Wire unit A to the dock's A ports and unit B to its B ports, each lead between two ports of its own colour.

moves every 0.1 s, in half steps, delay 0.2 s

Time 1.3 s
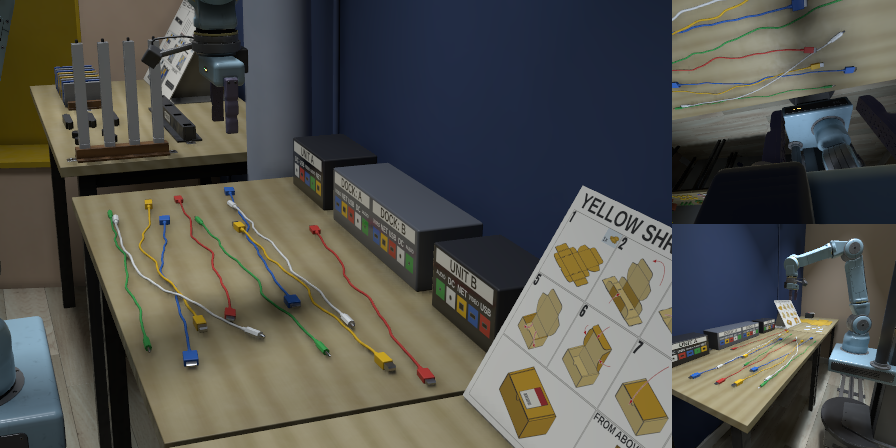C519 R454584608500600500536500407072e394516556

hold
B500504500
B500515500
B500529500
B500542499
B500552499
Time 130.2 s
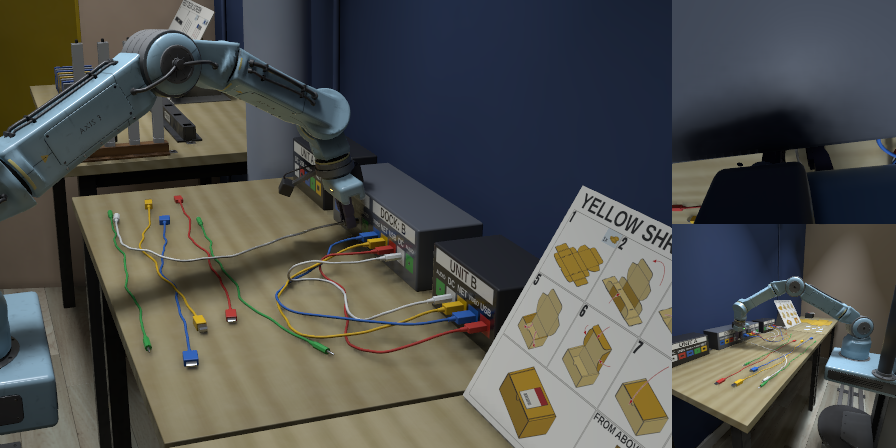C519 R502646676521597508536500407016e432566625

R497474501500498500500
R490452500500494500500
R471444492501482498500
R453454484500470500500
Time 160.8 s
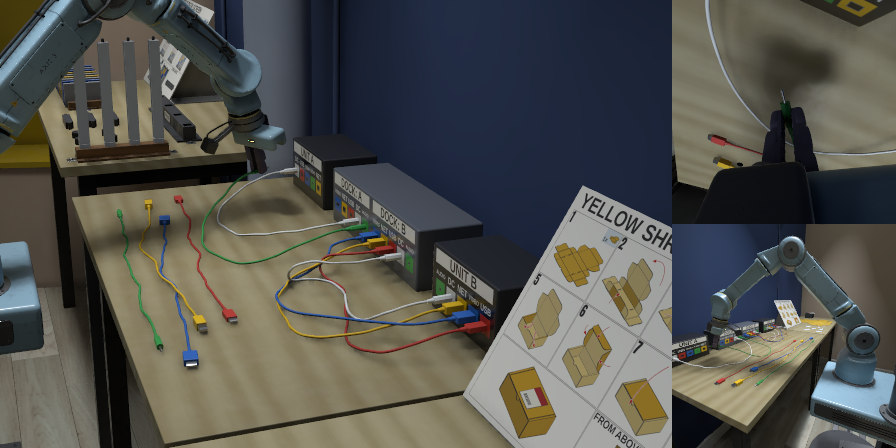C519 R460635726518596520575500434008e401544669

R532520520501534498500
R529526515501532498500
R525532510500530500500
R524534507500530500500
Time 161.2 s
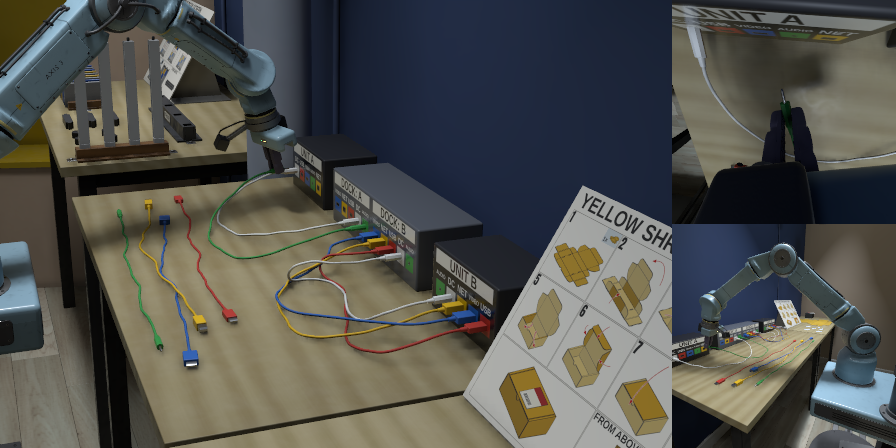C519 R468638731522596515555500417008e403551678

R526530508500524500500
R528520509500516500500
R518512505500508500500
R506504502
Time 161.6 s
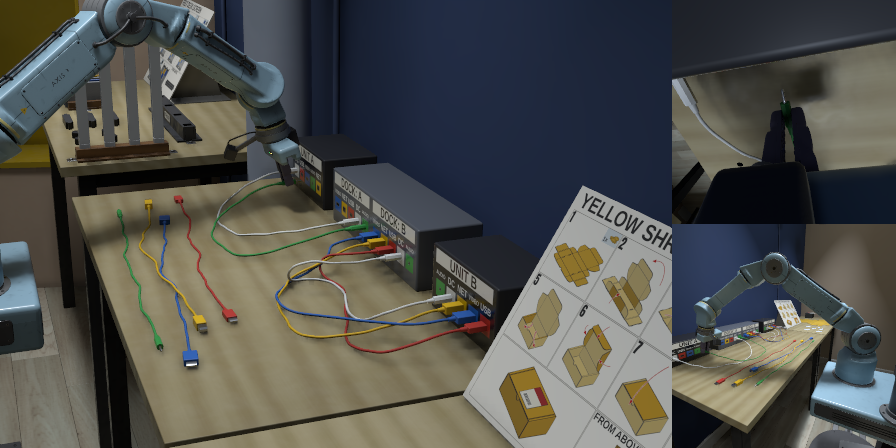C519 R474645733524596510538500407008e405558683

hold
hold
R508500503
R514498507
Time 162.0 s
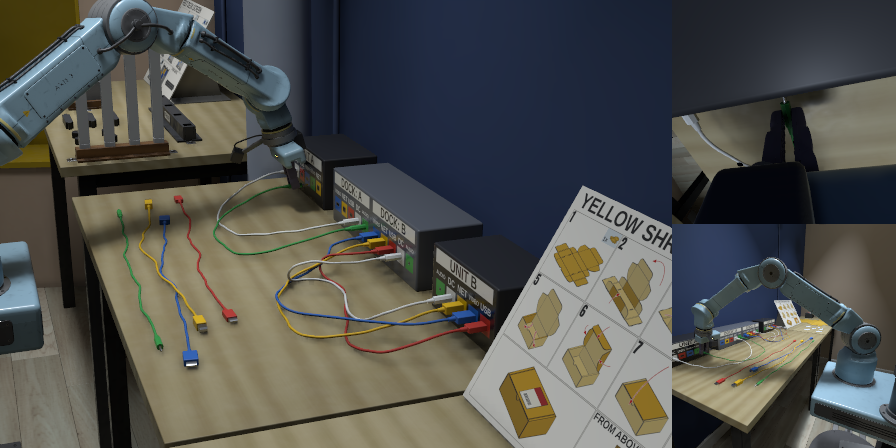C519 R475646733525596509536500407008e405559684

R517500507
R515500506
R514500505
R514500505
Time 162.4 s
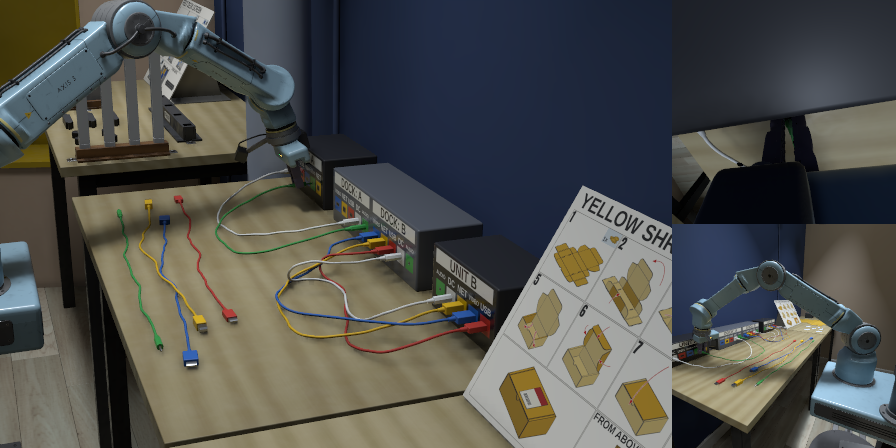C519 R478645734525596509536500407008e407562684

R509500504501500498500
hold
hold
R509500504
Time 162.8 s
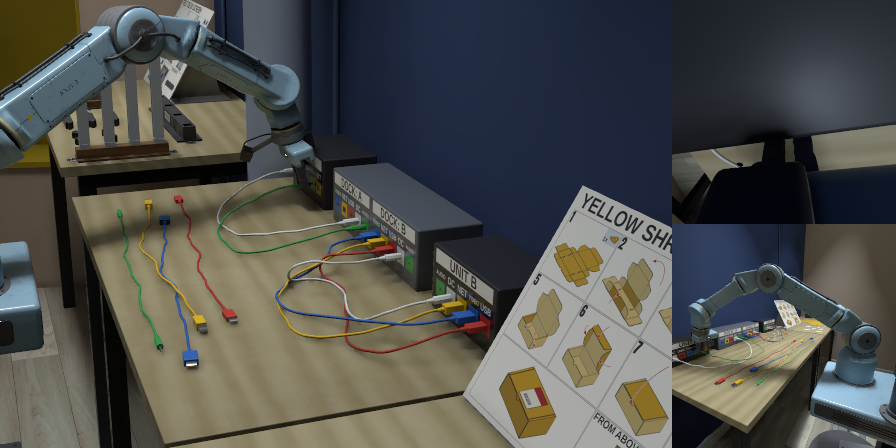C519 R480646735525596509536500407008e408564685

R515500506
R520500506
R518500505
R520500506
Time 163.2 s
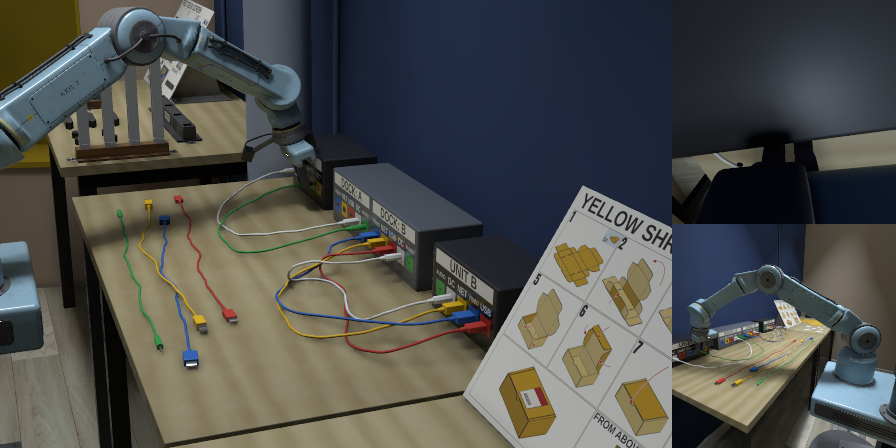C519 R481645735524597509535500406008e409565685

R517500507
R508500503
R498500499
R497500498
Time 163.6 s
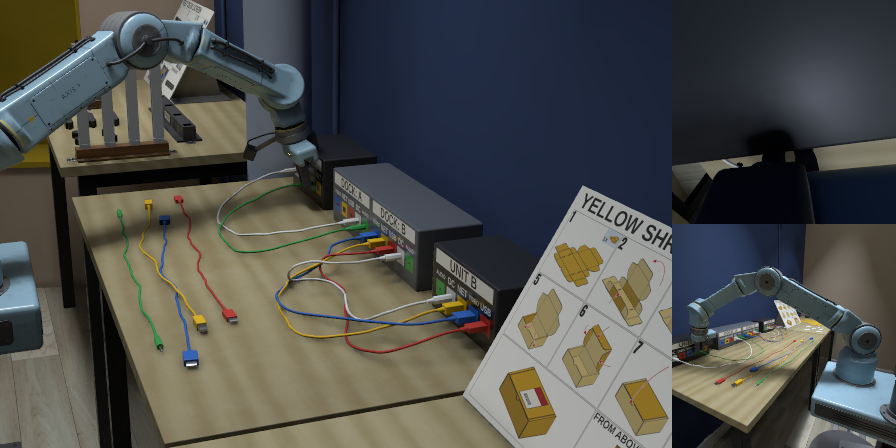C519 R481645736524597509535500406008e409566685

hold
hold
R497500498499500502510
R497500498500500500506
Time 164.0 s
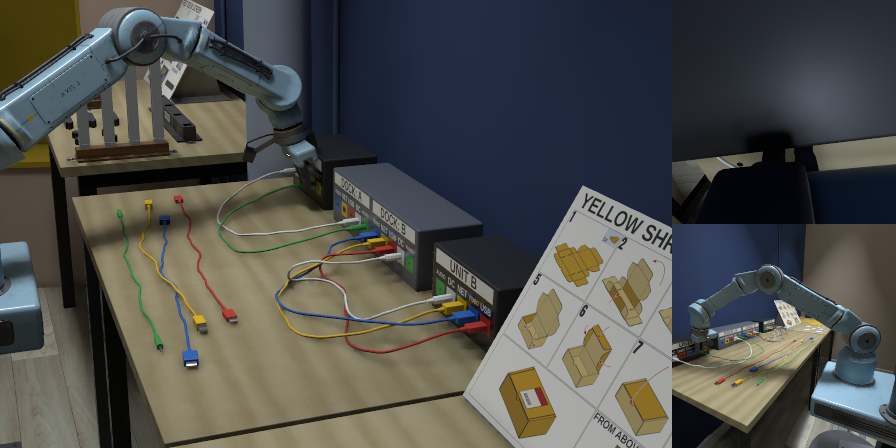C519 R481646736525596510536500407008e409564685

hold
hold
R498496499
R496476499499502502500
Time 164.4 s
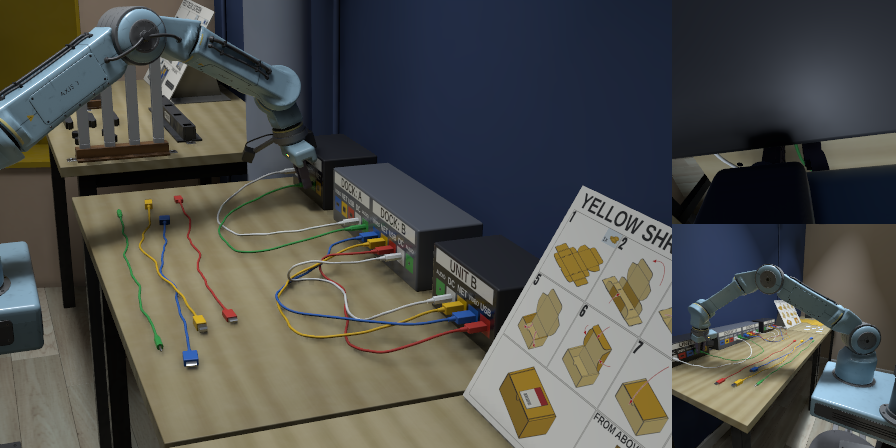C519 R481646735525596510536500407014e409564684

R491452496499506502500
R485442475500518500500
R482450449500530500500
R482470420500538500500
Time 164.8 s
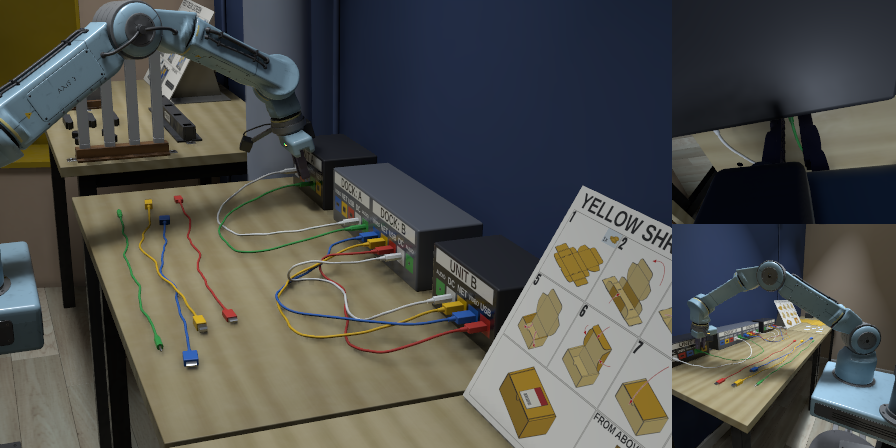C519 R479637733525596508530500405014e405559683

R485490402500538500503
R487500392500538500500e474456475
R488502387499538502500
R487502389499538502500
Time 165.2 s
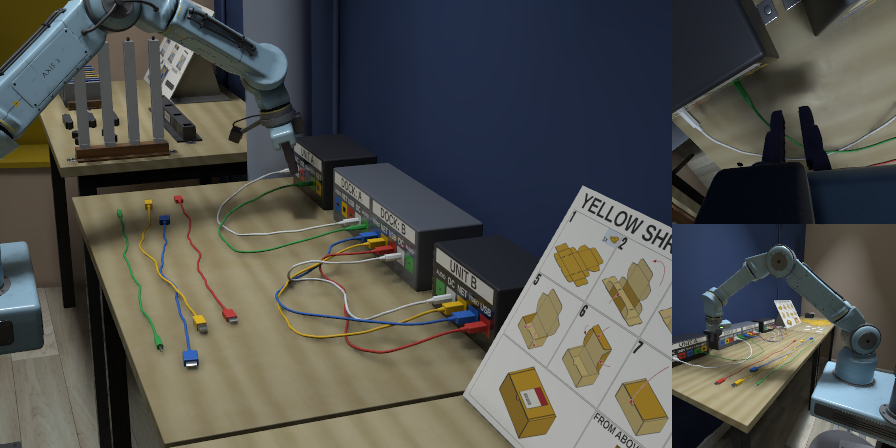C519 R476634713527596501502501400017e399547677

R488502390500538500500
R487502392500538500500
R487502392499538502500
R487502392499536502500
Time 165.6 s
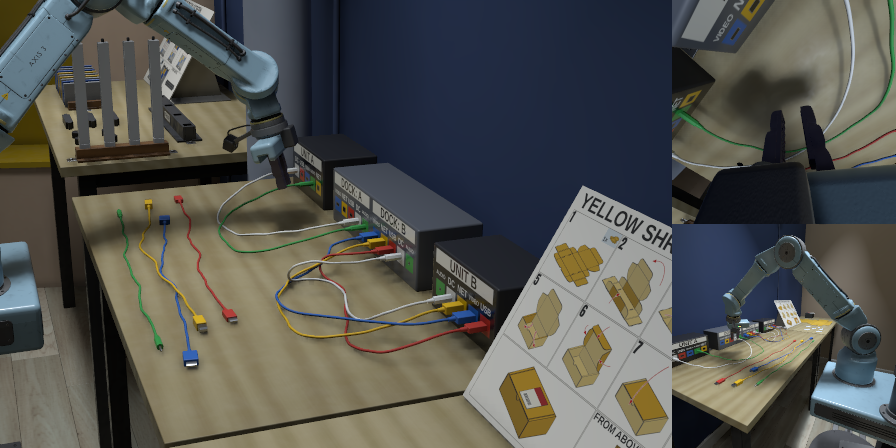C519 R473634689526596494474501403017e395540671

R487500392500536500503
R486500390500538500500
R486502390499538502500
R486502390499538502500
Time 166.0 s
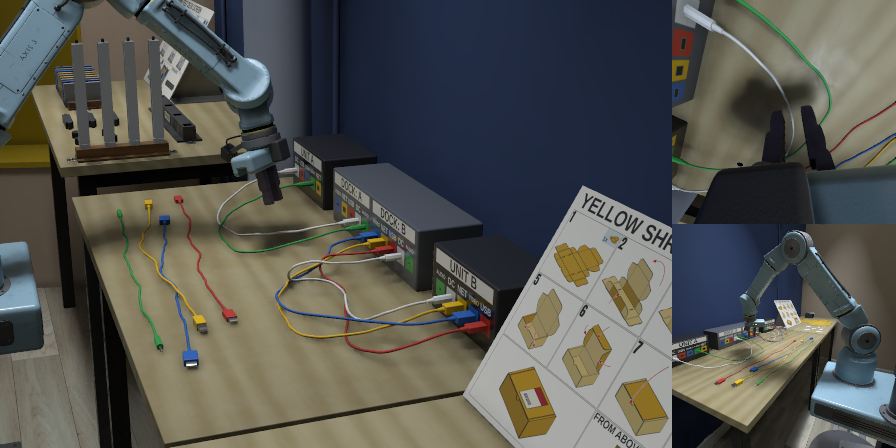C519 R470634666523597487448501414020e394536665

R487500392500538500500
R487500392500538500500
R486502390500538500500
R484504392499538502500
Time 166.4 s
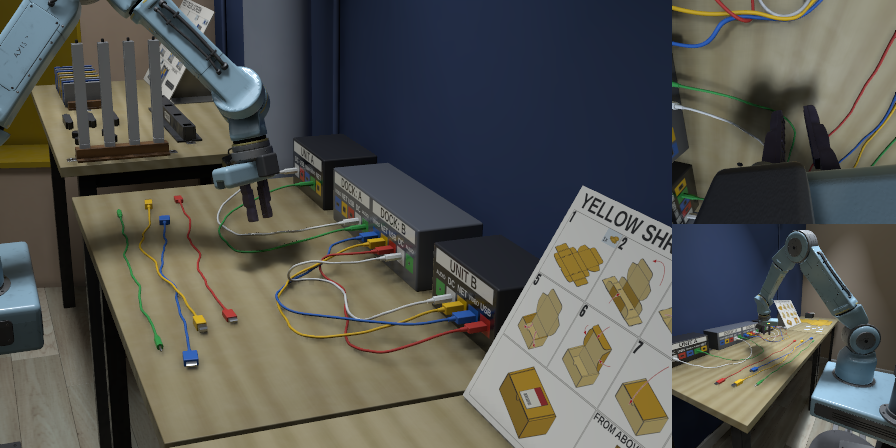C519 R467635642518597481426500433020e396534658

R486504393500538500503
R486506393500536500500
R486506390500538500500
R486508393499538502500
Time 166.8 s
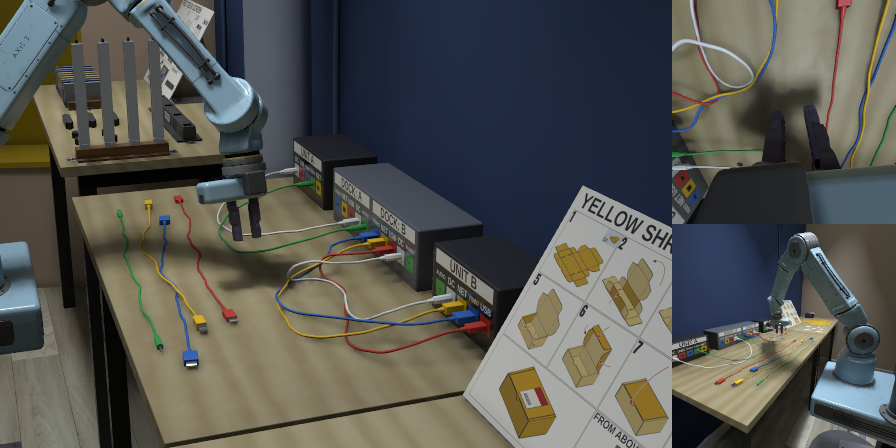C519 R464636619512597477410500456023e400534651

R487510396499536502500
R488510412500530500500
R490506433498524499500
R494504462498514499500
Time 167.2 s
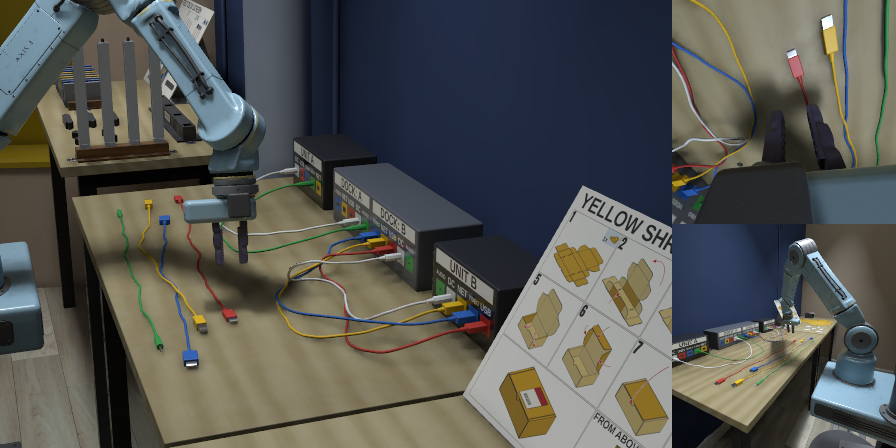C519 R462638597505597475402500481023e406536644

hold
hold
hold
R500508500500494500500
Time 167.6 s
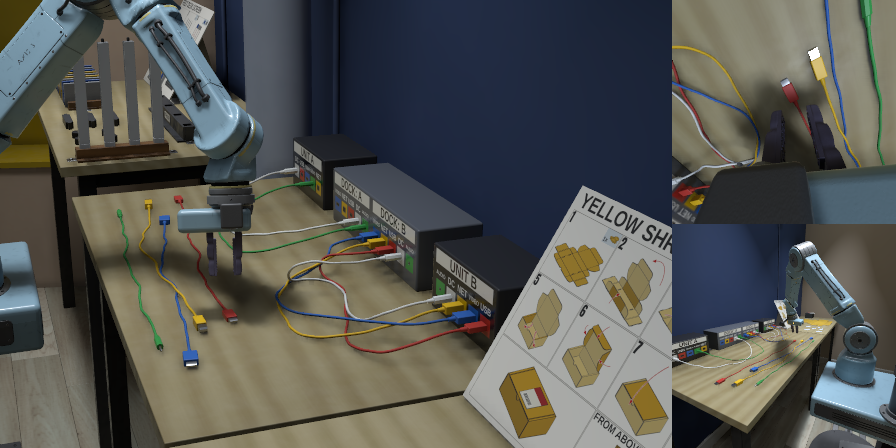C519 R461638592504597474401500487023e408537642

R501518498500486500500
R501528498500478500500
R503532499500474500500
R503538499500472500500
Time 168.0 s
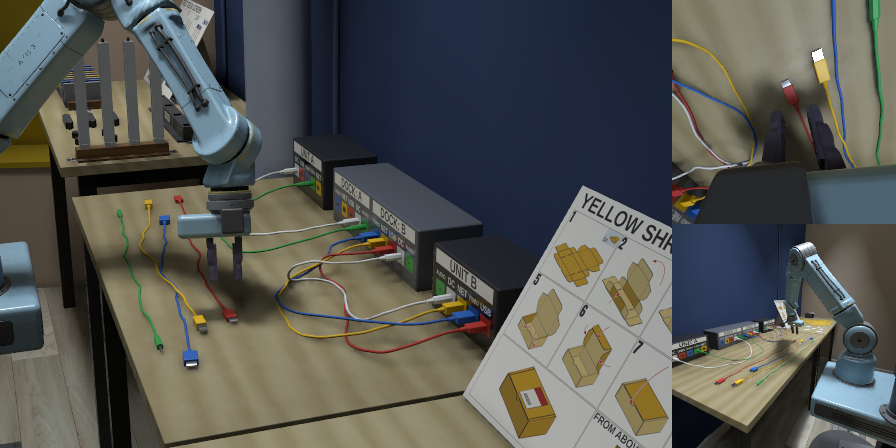C519 R461642592506597475403500478023e409538640

R503542499500476500500
R501544498500486500500
R500538500500494500500
R500526500
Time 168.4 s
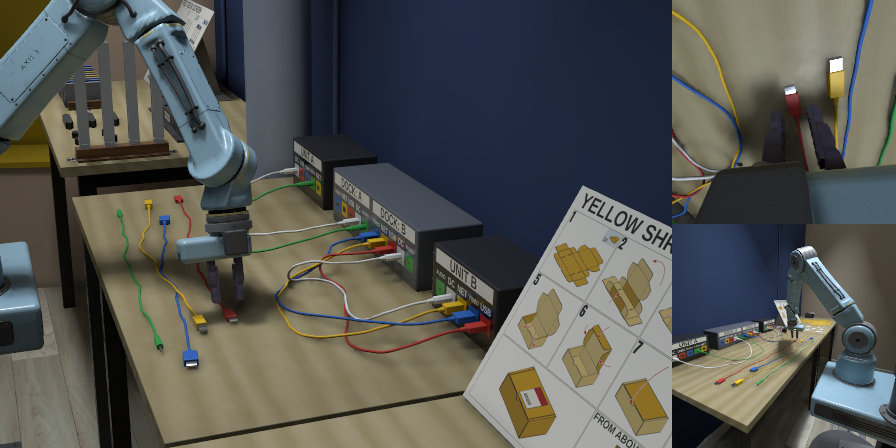C519 R462650592510597476408500462023e412540635

R500514500
hold
hold
R500500500500500500477
